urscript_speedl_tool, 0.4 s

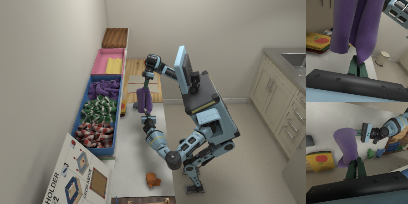R -42 960 1390, -23 89 -40, 35 -30 -89, 6. L -18 1187 1343, -5 23 97, 100 -1 5, 4. Base. Camera 1348, 1 62 78, 100 -2 0

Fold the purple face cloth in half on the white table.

speedl(in_tool([0.023, -0.056, -0.012, -0.05, 0.00, 0.49]), a=5) # right
rq_move(241) # right
speedl(in_tool([0.040, 0.009, -0.123, -0.01, -0.45, 0.00]), a=5) # left
rq_move(244) # left
set_base([0.000, 0.000, 0.000])
